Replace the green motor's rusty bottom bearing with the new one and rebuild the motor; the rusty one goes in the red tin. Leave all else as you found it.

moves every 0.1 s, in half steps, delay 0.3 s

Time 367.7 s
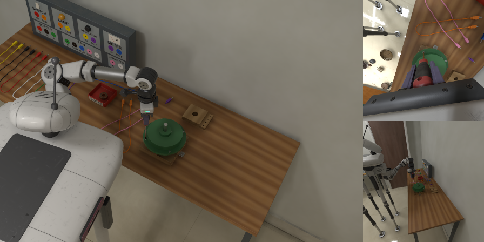C552 R490843517500600501498499600033e404807535

R502508502498620500500e500510504
R502508502498622500500e502508504
R502508500500622500500e500506502
R500508500500620500500e498502500
R502508500498620500500e498498498
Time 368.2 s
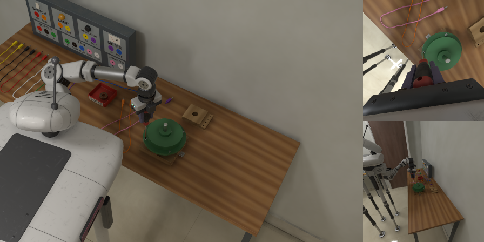C552 R490843518500600500587500550033e404808535

R502508500498612500500e498500500
R500508500500574500500e500506502
hold
R500508500498506500500
hold
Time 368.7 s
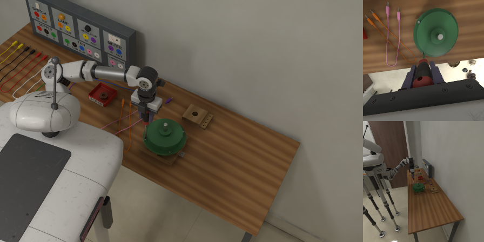C552 R490843518500600500588500453033e404807535

hold
R500498500500504500500
R500492500498498500500
R500490500498456500500
R498494500500406500500
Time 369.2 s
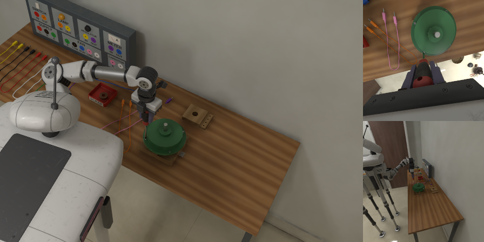C552 R490843518500600500585500447033e404808535

R498498500500380500500
R498498500500376500500e488462478
R500498498500376500500e498492496
R500500498500376500500e500504502
R500500498500376500500e498494496
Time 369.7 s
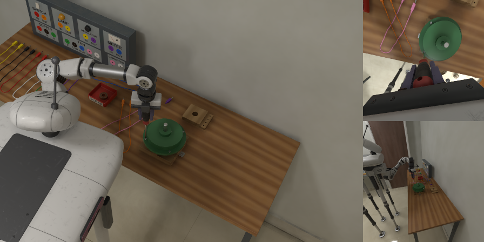C552 R490842518500600500600500509033e402800531

R498500500500376500500e498494496
R500500500500374500500e500500500
R500500500500374500500e500504502
R500500498500376500500e502504502
R500500498500376500500e500496498
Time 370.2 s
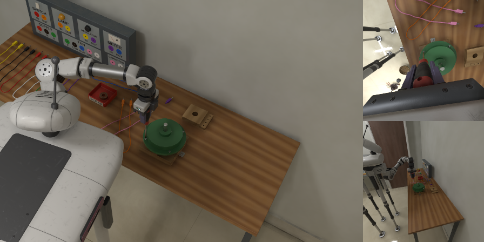C552 R489842517500600500536500593033e401797530

R502500498500376500500e500496500
R502500500500374500500e502504504
R502500500500374500500e502502502
R502500500500374500500e502500500
R500498500500376500500e502496498
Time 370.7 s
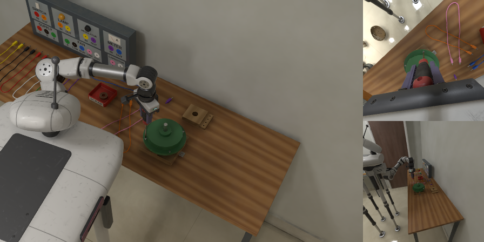C552 R490842517500600500432500573033e401797530

R500500500500376500500e502502502
R500500500500374500500e504506504
R502500500500378500500e500492496
R502502500500396500500e496476486
R500504500500418500500e498492496
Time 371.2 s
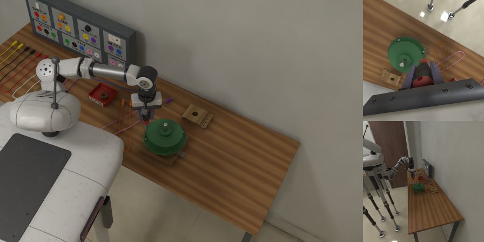C552 R490842517500600500404500471033e402798530

R500510500500454500500
R500516500498488500500e502518510
R500512500500526500500e504526514
R500510500500560500500e508540520
R500510500498592500500e508540520
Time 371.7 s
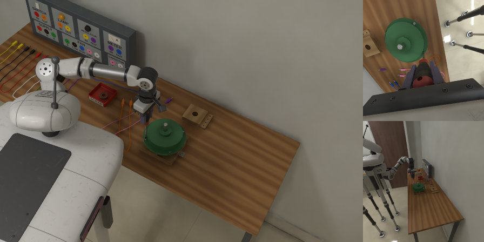C552 R490843517500600500446500416033e402796530

R498510500500614500500
R498510500500624500500e508542520
R498510500500626500500e506532514
R498510500500626500500e500512504
R498510500500626500500e496504500
